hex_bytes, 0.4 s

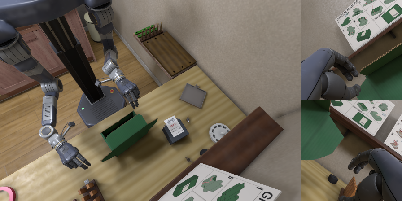R -265 829 34, 59 65 -48, 50 -76 -40, 55, tips 15 11 124, 24 82 126, 6 82 125, -10 41 66, -21 39 59. L -33 692 296, 48 62 -62, -38 79 49, 14, tips 15 -32 124, 23 -61 125, 6 -61 125, -10 -40 66, -22 -39 59. Base. Camera 953, 7 90 42, 100 -7 0

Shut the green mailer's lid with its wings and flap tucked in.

8018008028008008006CB80080080080080080080080080080080080080080080051895B96C7DD89987CDB7800800800800800800800800800800800800800800800800800800
